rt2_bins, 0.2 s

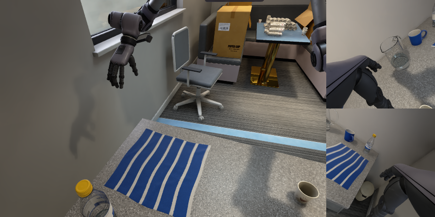R 426 -310 226, 0 0 -100, 100 0 0, 96, tips 15 -12 123, 26 105 124, 5 106 125, -16 106 122, -40 102 103. L 591 424 217, 0 0 -100, -100 0 0, 96, tips 15 12 123, 26 -105 124, 5 -106 125, -16 -106 122, -40 -102 103. Base. Camera 924 162 561, -68 -42 -60, -49 87 -6

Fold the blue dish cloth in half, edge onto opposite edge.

0 128 128 128 128 128 128 0 128 128 128 128 128 128 128 128 128 128 128 128 128 128 128 128 128 128 128 128 128 0 128 128 128 128 128 128 128 128 128 128 128 128 128 128 128 119 127 122
